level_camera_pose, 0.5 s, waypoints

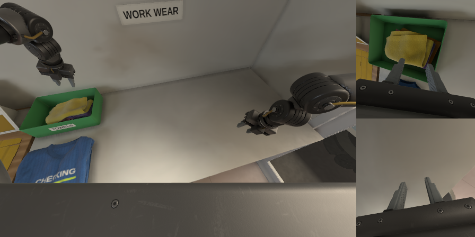R 312 488 276, -11 95 29, 85 24 -46, 41. L -579 407 493, -38 92 12, 91 35 21, 48. Base. Head 0 56. Camera 668, 0 83 56, 100 0 0
R578622319489595529585524454041 L355602373462592512591535521048 B500500500 E500500

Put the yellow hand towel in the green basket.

L354594372471595515594525521051
